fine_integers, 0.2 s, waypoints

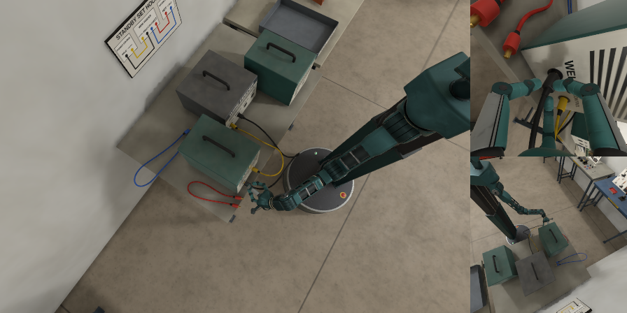R 592 -116 865, 27 -85 -46, -55 -53 65, 26, tips 0 -23 150, 15 9 149, -21 12 151. Base. Camera 729 41 2102, -11 -27 -96, -89 46 -3
59183,-11588,86512,20608,-4712,6509,2593,0,-2259,15038,1485,857,14913,-2084,1203,15067,0,0,0

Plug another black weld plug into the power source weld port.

58633,-11226,85597,20748,-4499,6580,2808,0,-2259,15238,1749,1036,15212,-1984,1203,15267,13,0,1
